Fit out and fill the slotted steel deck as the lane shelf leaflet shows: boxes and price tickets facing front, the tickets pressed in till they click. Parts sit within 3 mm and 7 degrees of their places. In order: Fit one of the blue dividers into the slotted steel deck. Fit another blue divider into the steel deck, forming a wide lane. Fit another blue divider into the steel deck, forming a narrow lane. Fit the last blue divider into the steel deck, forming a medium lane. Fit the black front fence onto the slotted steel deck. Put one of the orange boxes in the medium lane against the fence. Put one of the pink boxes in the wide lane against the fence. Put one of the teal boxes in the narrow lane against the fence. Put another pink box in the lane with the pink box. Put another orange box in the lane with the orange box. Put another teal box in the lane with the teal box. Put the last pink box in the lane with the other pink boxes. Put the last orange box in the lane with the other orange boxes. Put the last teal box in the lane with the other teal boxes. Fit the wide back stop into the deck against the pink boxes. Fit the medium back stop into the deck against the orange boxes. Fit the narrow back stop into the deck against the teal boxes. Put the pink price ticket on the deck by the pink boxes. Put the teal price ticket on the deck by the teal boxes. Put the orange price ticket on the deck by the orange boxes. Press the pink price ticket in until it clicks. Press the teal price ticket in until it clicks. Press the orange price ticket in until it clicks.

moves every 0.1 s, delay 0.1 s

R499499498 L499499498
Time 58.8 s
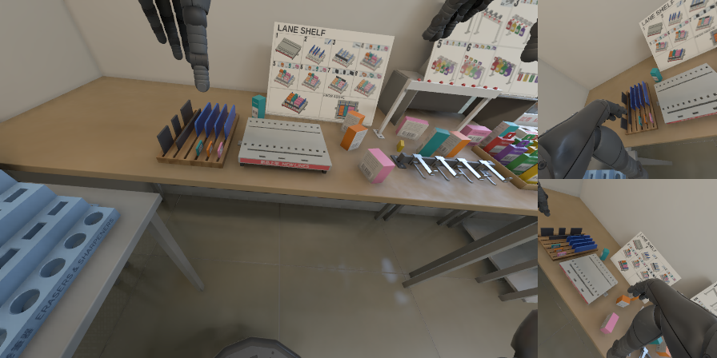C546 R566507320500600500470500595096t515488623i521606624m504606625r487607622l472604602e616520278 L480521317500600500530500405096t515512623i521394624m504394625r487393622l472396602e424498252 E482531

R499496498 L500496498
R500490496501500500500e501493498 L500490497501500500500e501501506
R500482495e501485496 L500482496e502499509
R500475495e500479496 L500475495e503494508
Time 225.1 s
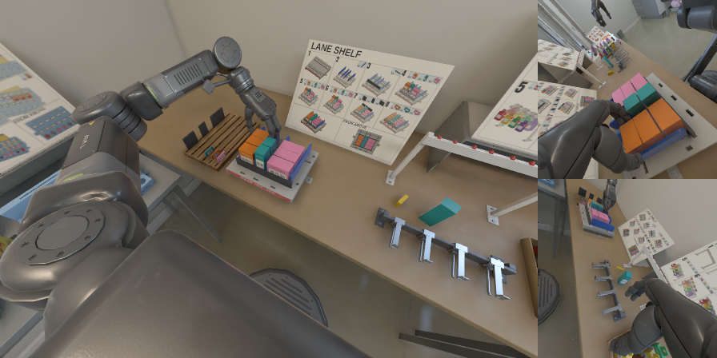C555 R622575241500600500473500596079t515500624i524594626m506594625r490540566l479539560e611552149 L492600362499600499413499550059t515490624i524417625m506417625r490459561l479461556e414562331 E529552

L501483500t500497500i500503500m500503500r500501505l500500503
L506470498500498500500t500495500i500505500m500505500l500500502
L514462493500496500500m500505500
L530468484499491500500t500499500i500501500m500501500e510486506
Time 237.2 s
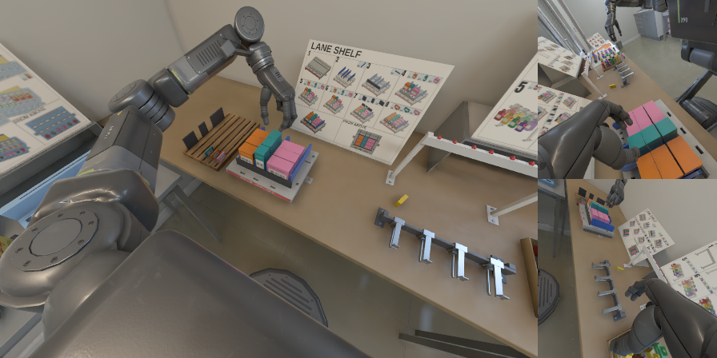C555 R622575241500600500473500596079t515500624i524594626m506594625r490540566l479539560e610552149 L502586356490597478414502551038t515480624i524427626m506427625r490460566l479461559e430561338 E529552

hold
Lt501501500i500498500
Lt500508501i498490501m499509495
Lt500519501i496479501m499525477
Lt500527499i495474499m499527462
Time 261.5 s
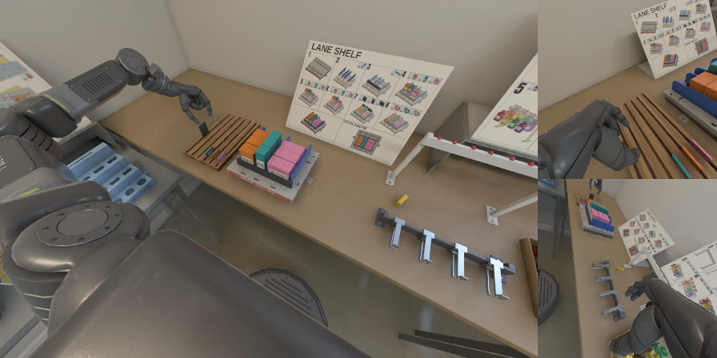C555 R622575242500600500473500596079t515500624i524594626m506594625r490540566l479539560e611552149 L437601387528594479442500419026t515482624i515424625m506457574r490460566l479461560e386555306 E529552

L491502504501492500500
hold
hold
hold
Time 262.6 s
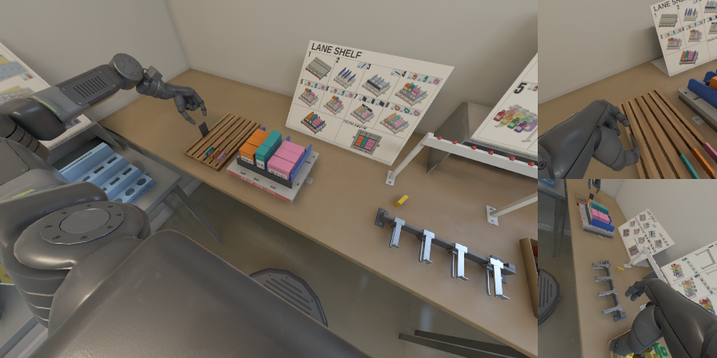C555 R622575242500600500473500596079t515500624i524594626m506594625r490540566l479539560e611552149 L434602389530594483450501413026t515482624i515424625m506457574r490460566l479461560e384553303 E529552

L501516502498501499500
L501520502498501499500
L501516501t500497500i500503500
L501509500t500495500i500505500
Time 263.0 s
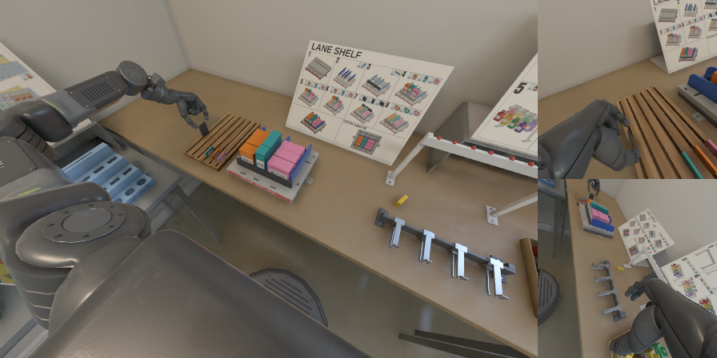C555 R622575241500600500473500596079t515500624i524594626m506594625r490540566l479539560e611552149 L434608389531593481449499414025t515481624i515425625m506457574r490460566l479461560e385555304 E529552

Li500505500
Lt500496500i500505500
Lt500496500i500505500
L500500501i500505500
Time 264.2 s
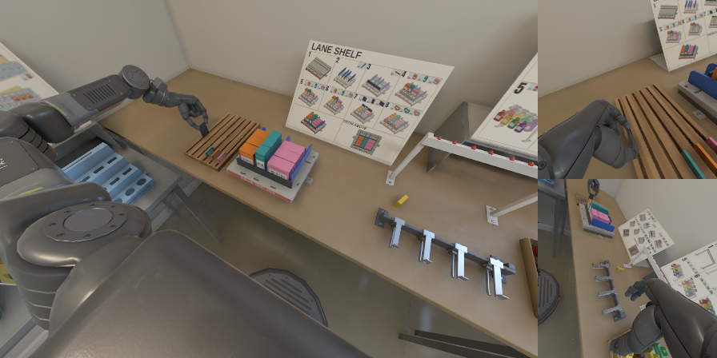C555 R622575241500600500473500596079t515500624i524594626m506594625r490540566l479539560e611552149 L434609389531593481449499414016t515475624i516432625m506456569r490460561l479461555e385555305 E529552

L501490501
L501480500m500500497r500499497l500500498
L501469500
L501453501i501511498m500500497r500499498l500499498
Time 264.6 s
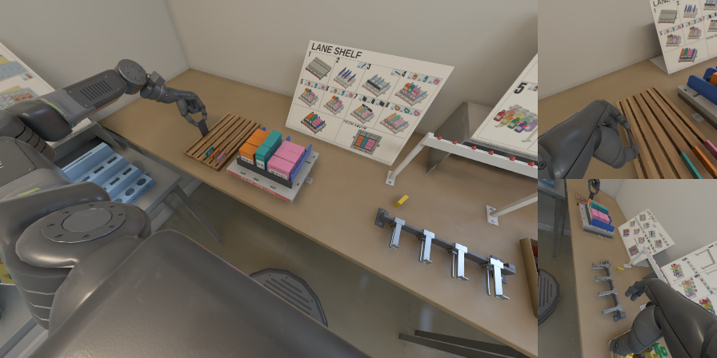C555 R622575241500600500473500596079t515500624i524594626m506594625r490540566l479539560e611552149 L434602389531593481449499414016t515475624i516432625m506456566r490460558l479461553e385554304 E529552

L501441501
L501433500
L502433500500501500500m500499498r499499499l500499499
L509438498500506500500e513500520
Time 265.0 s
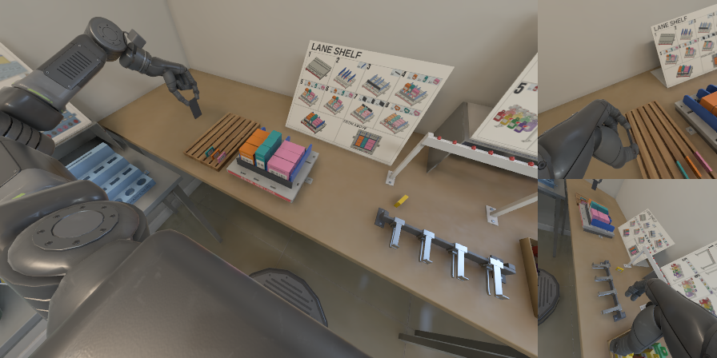C555 R622575242500600500473500596079t515500624i524594626m506594625r490540566l479539560e611552149 L434581389531593481449500414016t515475624i515432626m506456564r490459557l479460552e385553305 E529552

L521447494500512500500e518499525
L539466488500522501500r500498499l500499499e524499529
L554484483500531501500e529503532
L563496480500538501500e534504533
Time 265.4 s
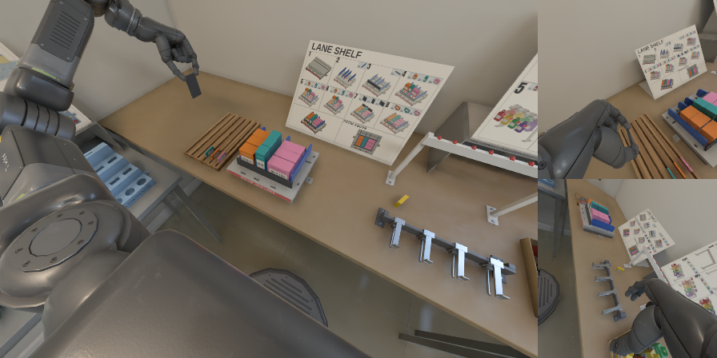C555 R622575241500600500473500596079t515500624i524594626m506594625r490540566l479539560e611552149 L444563385526593476433500426016t515475624i515432626m506455562r490457556l478458551e392553314 E529552

L565499479500539500500e538503533
L566499478500539500500e544501534
L566499477500539500500e549499533
L565500477500539500500
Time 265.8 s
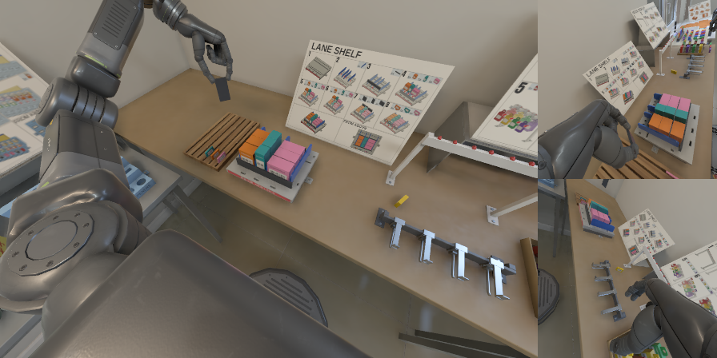C555 R622575241500600500473500596079t515500624i524594626m506594625r490540566l479539560e611552149 L468562376510594467404499471016t515475624i515432626m506455562r490457556l478458550e406554326 E529552

L565500476500539500500
L565500476500539500500
L563502476500538500500e564490518
L553515480500531500500e551493511
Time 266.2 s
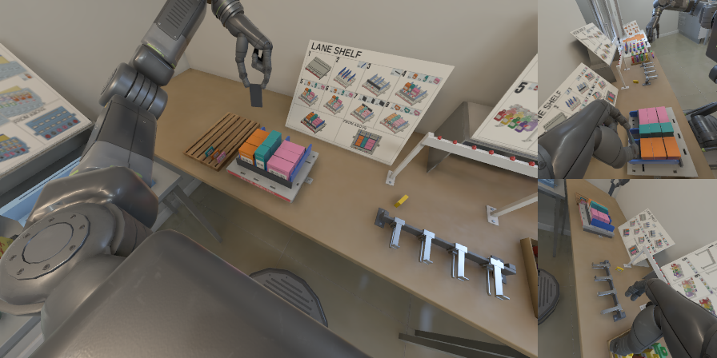C555 R622575241500600500473500596079t515500624i524594626m506594625r490540566l479539560e611552149 L493563367491594467403499524016t515475624i515432626m506455562r490457556l478458550e429553338 E529552

L540529485501524499500e532497505
L521545492500513499500
L507551497500505499500
L498544500
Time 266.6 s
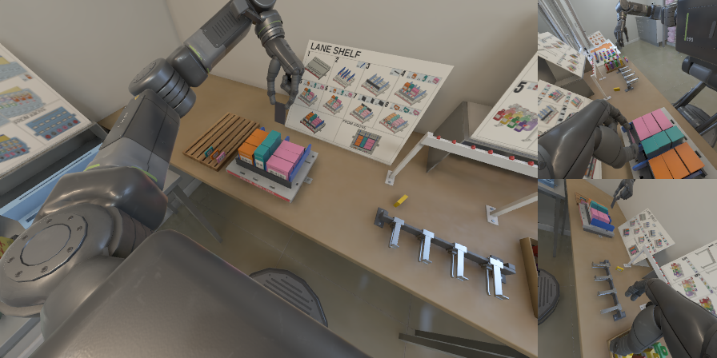C555 R622576241500600500473500596079t515500624i524594626m506594625r490540566l479539560e610552149 L507578361482594471414499551016t515475624i515432626m506455562r490457556l478458550e443556341 E529552

L498529500
L499513500
hold
hold
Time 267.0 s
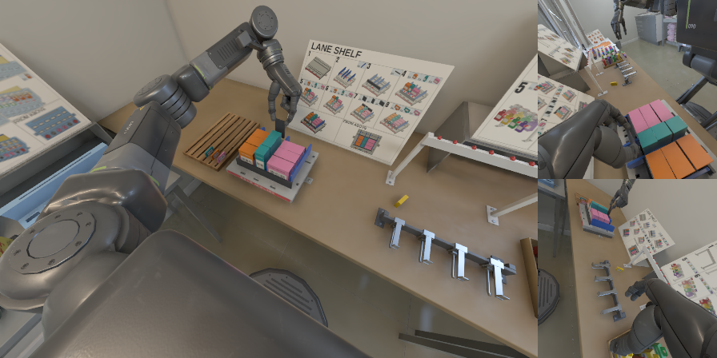C555 R622575241500600500473500596079t515500624i524594626m506594625r490540566l479539560e611552149 L507586361483594471414500551016t515475624i515432626m506455562r490457556l478458550e442560340 E529552

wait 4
L498499500
hold
L498499500
hold
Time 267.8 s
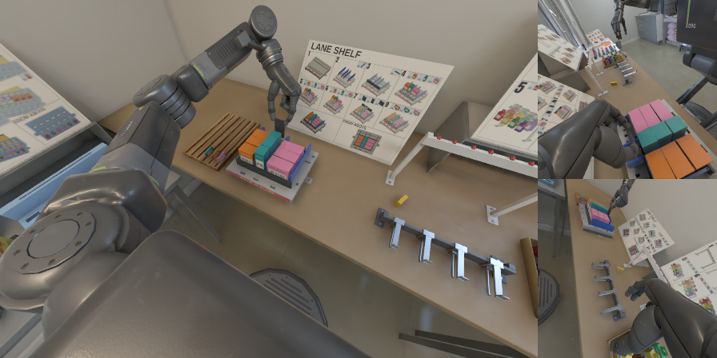C555 R622575241500600500473500596079t515500624i524594626m506594625r490540566l479539560e610552149 L506586361483594471414500550016t515475624i515432626m506455562r490457556l478458550e442560340 E529552

hold
L499502500498500501500
L498504500496500502500
L498507500495501502500
L499510500
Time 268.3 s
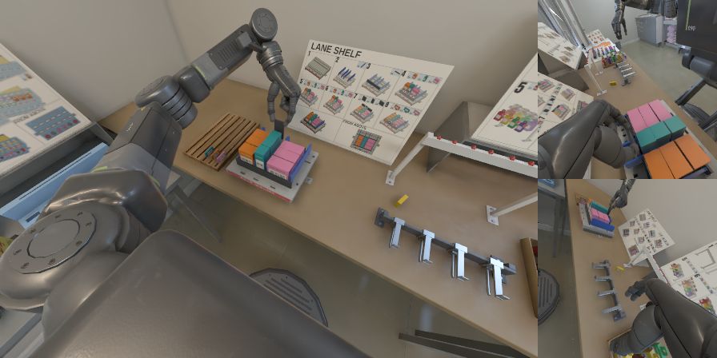C555 R622575241500600500473500596079t515500624i524594626m506594625r490540566l479539560e610552149 L506587361481593468414500550016t515475624i515432626m506455562r490457556l478458550e442560340 E529552

L499514500498500501500
L498518499
L498521499e495506498
L498522499
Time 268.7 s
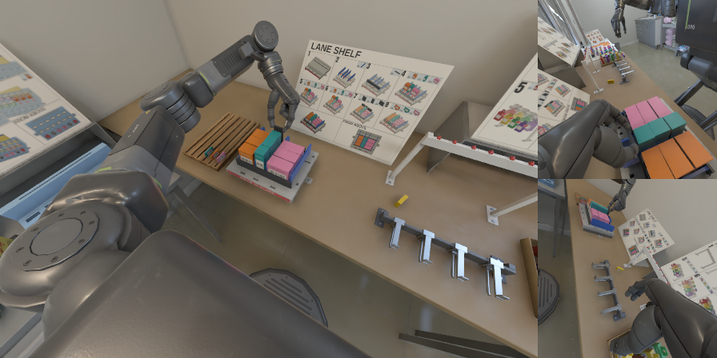C555 R622576241500600500473500596079t515500624i524594626m506594625r490540566l479539560e610552149 L506593361480592465414500551016t515475624i515432626m506455562r490457556l478458550e443563340 E529552

L498518499
L499512499
L499505500
hold
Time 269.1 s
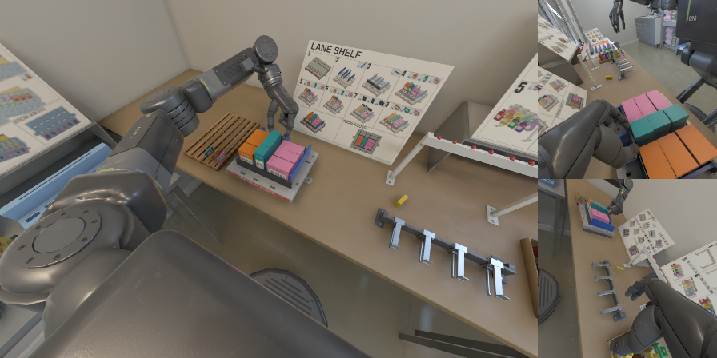C555 R622576241500600500473500596079t515500624i524594626m506594625r490540566l479539560e610552149 L505600361480592465414500551016t515475624i515432626m506455562r490457556l478458550e442565340 E529552

hold
L499499500501500499500
L499499500502500499500t501492499i501509498
Lt500497500i500503500
Lt500501500i500499500
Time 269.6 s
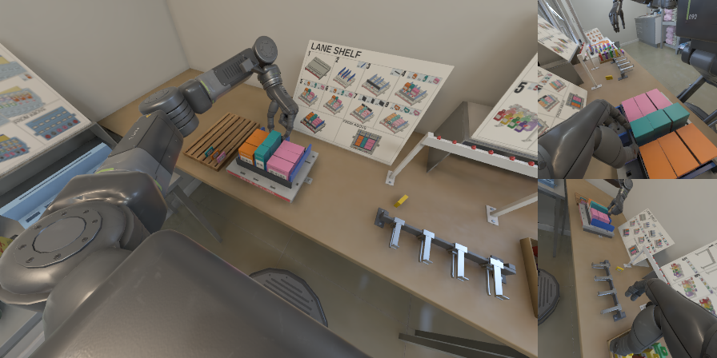C555 R622576241500600500473500596079t515500624i524594626m506594625r490540566l479539560e610552149 L505600361481592467414500551016t515475624i515432626m506455562r490457556l478458550e441565339 E529552

Lt500501500i500499500
Lt500502500i500498500
Lt500502500i500498500
Lt500503500i500497500
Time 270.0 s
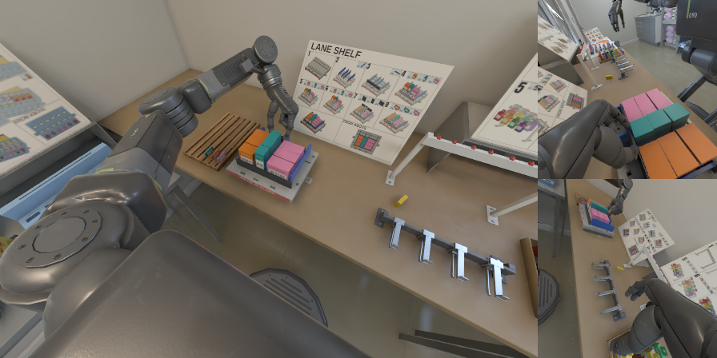C555 R622576241500600500473500596079t515500624i524594626m506594625r490540566l479539560e610552149 L505600361481592467414500551020t515477624i515430626m506455562r490457556l478458550e441565339 E529552

hold
Lt500501500
hold
hold
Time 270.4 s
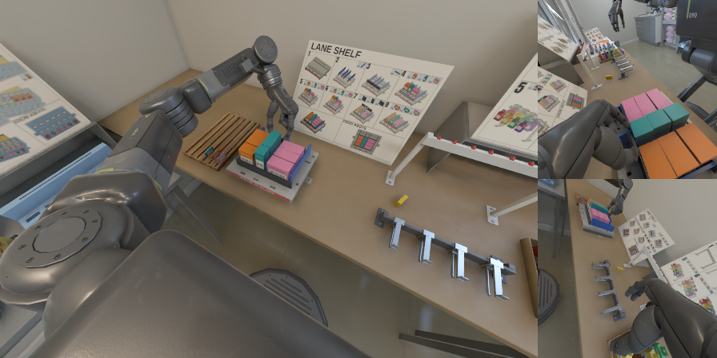C555 R622576241500600500473500596079t515500624i524594626m506594625r490540566l479539560e610552149 L505600361481592467414500551023t515479624i515427626m506455562r490457556l478458550e441565339 E529552

hold
hold
L499495500
L500490501
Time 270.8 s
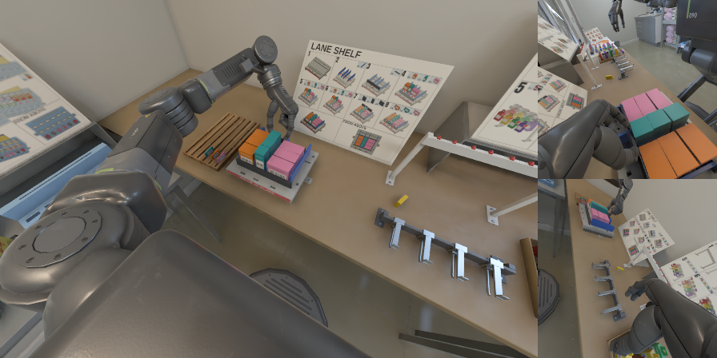C555 R622576241500600500473500596079t515500624i524594626m506594625r490540566l479539560e610552149 L505600361481592467414500551023t515479624i515427626m506455562r490457556l478458550e441565339 E529552

L504484507
L508482514i500499500m500501504r500502503l500501503
L509483515m500501506r500501503
L506489511t500501500m500499507r500502507l501502506
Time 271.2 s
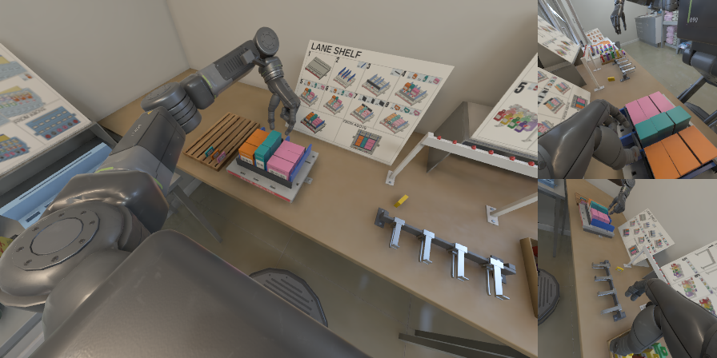C555 R622575241500600500473500596079t515500624i524594626m506594625r490540566l479539560e611552149 L507595363481592467414500551023t515479624i515427626m506456563r490457556l478458551e445563340 E529552

L502494505m500500506r500500504l501501503
Lm500500506r500501502l501502504
Lm500500502r500500502l501501503
L499499500m500500502
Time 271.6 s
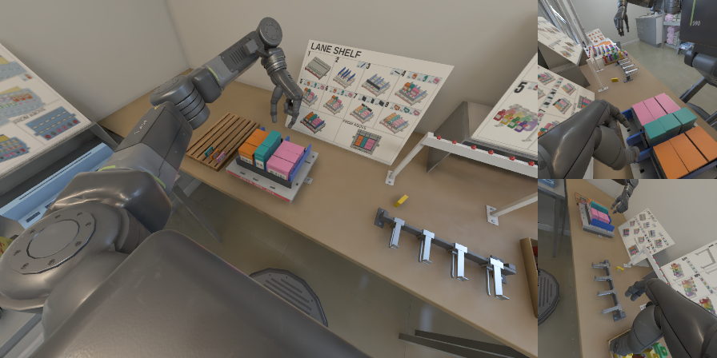C555 R622576241500600500473500596079t515500624i524594626m506594625r490540566l479539560e610552149 L509592366481592467414500551024t515480624i515426626m506456573r490459562l479461557e450560341 E529552

Lr500500502l500500502
L497499500501498499500t500505500i500495499r500500502
L493499500503495498500m500500501
L486500502506488497500i500496500
